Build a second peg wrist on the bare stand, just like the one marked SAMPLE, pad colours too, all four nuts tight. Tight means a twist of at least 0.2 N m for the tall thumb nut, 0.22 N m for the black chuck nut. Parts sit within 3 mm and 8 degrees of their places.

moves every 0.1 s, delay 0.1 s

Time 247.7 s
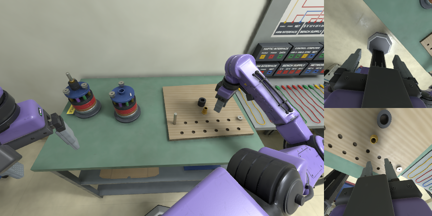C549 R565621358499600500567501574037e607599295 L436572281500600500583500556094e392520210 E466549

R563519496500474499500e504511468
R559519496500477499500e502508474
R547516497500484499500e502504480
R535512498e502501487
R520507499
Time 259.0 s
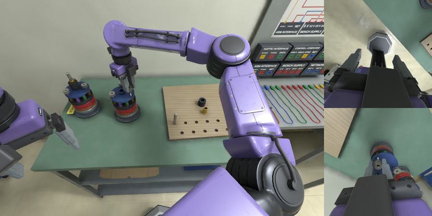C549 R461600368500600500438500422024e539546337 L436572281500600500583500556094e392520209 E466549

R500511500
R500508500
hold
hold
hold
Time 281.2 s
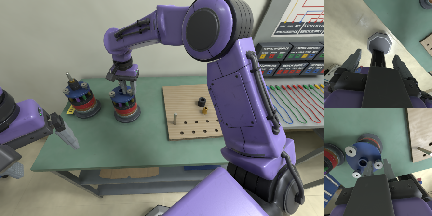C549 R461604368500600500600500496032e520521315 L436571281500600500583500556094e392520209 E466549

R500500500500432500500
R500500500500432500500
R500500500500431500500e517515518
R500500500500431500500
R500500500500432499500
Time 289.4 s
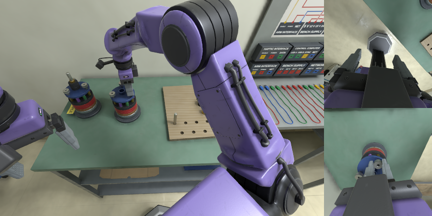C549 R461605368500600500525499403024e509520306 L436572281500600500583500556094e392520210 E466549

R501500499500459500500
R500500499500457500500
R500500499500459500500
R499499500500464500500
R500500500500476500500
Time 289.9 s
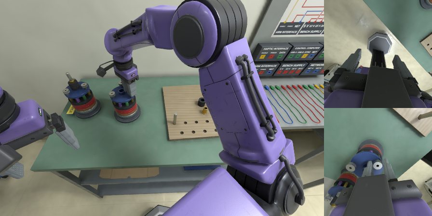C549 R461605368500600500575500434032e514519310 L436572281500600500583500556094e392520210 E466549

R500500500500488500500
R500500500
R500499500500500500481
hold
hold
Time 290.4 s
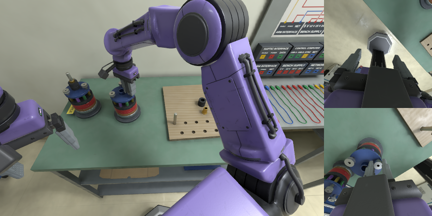C549 R461605368500600500585500447024e515520311 L436572281500600500583500556094e392520209 E466549

hold
R501500499500502500500
R501500499500515500500
R501500499500529500500
R501500499500540500500e490500492
R501500500500542500500
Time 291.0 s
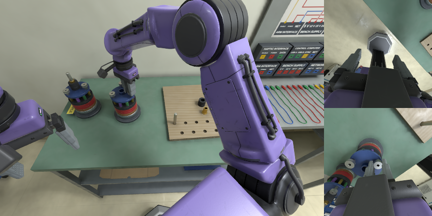C549 R461605368500600500580500440025e514519310 L436572281500600500583500556094e392520209 E466549

R501500500500534500500
R501500500500523500500
R501499499500512500500
hold
hold
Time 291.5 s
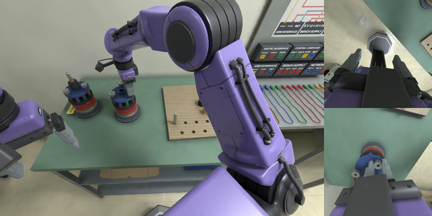C549 R461605368500600500541500409025e511519307 L436571281500600500583500556094e392520209 E466549

hold
R501499499500500500510
R501499499500500500508
hold
R500500500
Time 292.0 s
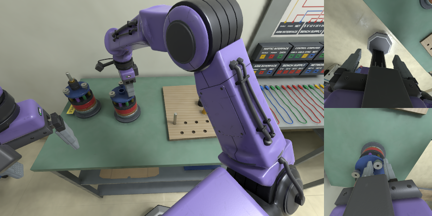C549 R461604368500600500540500408032e511519307 L436571281500600500583500556094e392520210 E466549

R500499501
R500490501
R505481500500499500500
R522482500500494500500
R542492499500487500500
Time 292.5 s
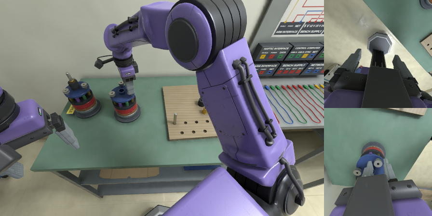C549 R462602368500600500540500408032e512518306 L436571281500600500583500556094e392520209 E466549

R557505500499480500500
R563513500499477499500
R563518500499475499500
R563520500500475499500e546492506
R562520499500475500500
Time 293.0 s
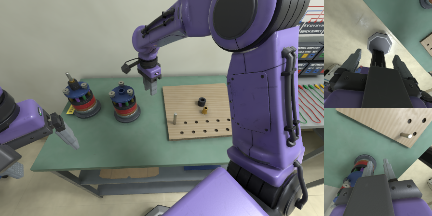C549 R484603368500600500563500423032e526511306 L436571281500600500583500556094e392520209 E466549

R563520500500475500500
R563521500500475500500
R562521500500475499500
R562522499500476499500
R562521499500476499500e547509503
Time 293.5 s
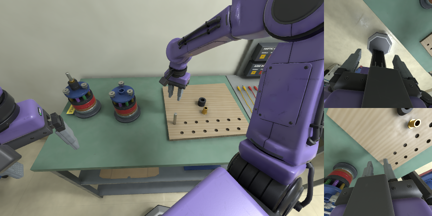C549 R514613368500600500590500456032e548510308 L436571281500600500583500556094e392520209 E466549

R563521500500475499500e549512501
R562520500500475499500e542511499
R560519500500476499500e528507496
R556517500500479499500e515503495
R545513500500485499500e505500496
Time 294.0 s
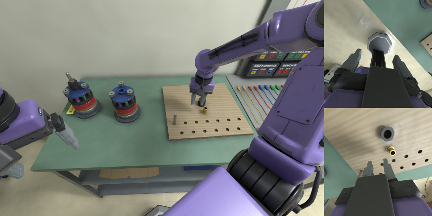C549 R538622367500600500599500488032e567515308 L436571281500600500583500556094e392520209 E466549

R533508500500491499500e500499498
R519503501e498498499
Re498499500
hold
hold
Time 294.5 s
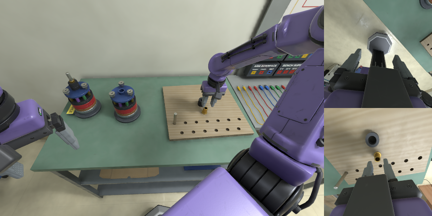C549 R552625367500600500600500503032e569515307 L436571281500600500583500556094e392520209 E466549

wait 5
R499500500
hold
hold
hold
R500511500e494502507
R500521500500500501500e489504513
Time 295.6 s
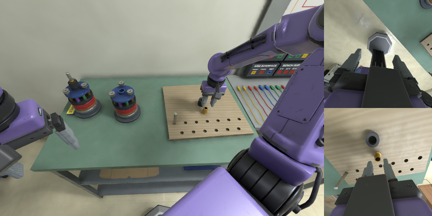C549 R552625367501600500600499503032e568515307 L436571281500600500583500556094e392520210 E466549

R500528500
R499526500
R499517500
hold
hold
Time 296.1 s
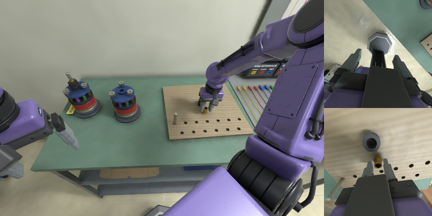C549 R552635367500600499600500503032e565518313 L436571281500600500583500556094e392520209 E466549

hold
R500500500500500500479
hold
hold
hold
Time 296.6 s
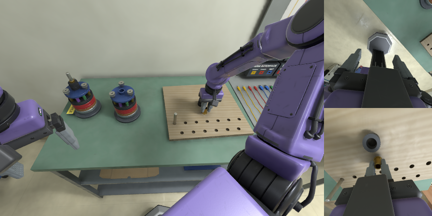C549 R552635367500600499600500503020e565518313 L436571281500600500583500556094e392520210 E466549

R500494500
R500484500
R491476500e488487487
R475473500e478485489
R458472501e471486492
R445470502e471488492
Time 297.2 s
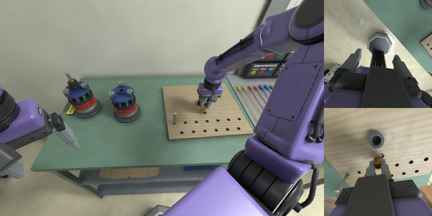C549 R549629367500600500600500503020e561514310 L436571281500600500583500556094e392520210 E466549

R440467502e472489492
R439466502e472491491
R439465502e473492492
R439466502
R439466502
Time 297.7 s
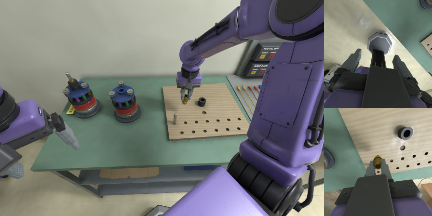C549 R524615368500600500600500503020e549509306 L436571281500600500583500556094e392520210 E466549

R438467503
R438467502
R437468502
R437470502
R436472502
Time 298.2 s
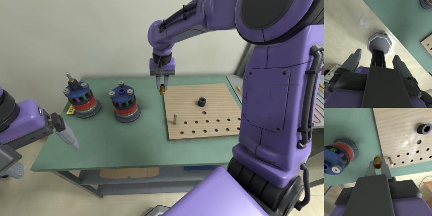C549 R494599370500600499600500503020e535509305 L436571281500600500583500556094e392520210 E466549

R435475503
R434478503
R434484503
R435490502
R443498501
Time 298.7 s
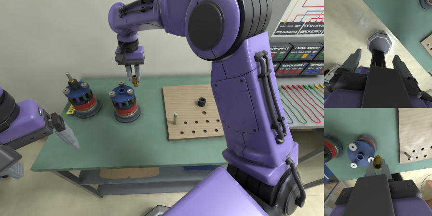C549 R465589371501600499600499503020e519515307 L436571281500600500583500556094e392520210 E466549

R457504501
R474506501
R488504501
hold
hold
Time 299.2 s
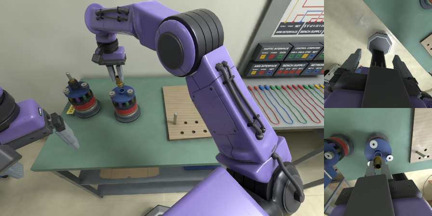C549 R450590371500600499600500503020e508525311 L436571281500600500583500556094e392520209 E466549

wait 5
R500499500
hold
hold
hold
R501507499
R501514499
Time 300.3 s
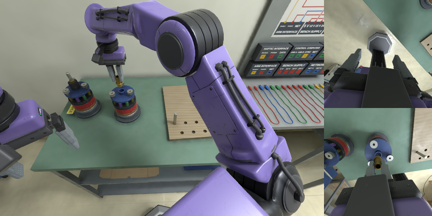C549 R450590371500600500600500503020e507525311 L436571281500600500583500556094e392520209 E466549

R501518499
R500516499
R500513499
R500512499
R500511500
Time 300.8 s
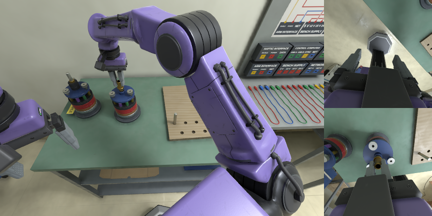C549 R450596371500600499600500503020e507525311 L436571281500600500583500556094e392520209 E466549

R500510500
R500506500
R500503500
hold
hold
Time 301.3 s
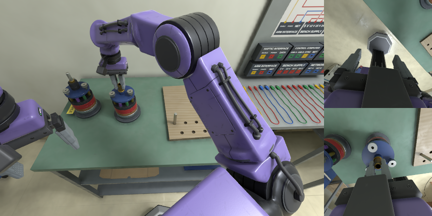C549 R450600371500600500600500503020e506526312 L436571281500600500583500556094e392520210 E466549

R500501500500500500510
R500501500500500500509
hold
hold
R500494500
R500483500
